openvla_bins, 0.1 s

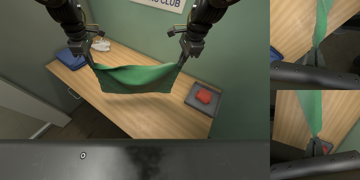R 216 -128 465, 0 54 84, 0 -84 54, 6. L -208 -129 465, 0 55 84, 0 84 -55, 4. Base. Head 0 57. Camera 1533, 0 -54 -84

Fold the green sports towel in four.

129 129 129 128 128 128 16 127 130 129 128 128 128 4 128 128 128 128 128
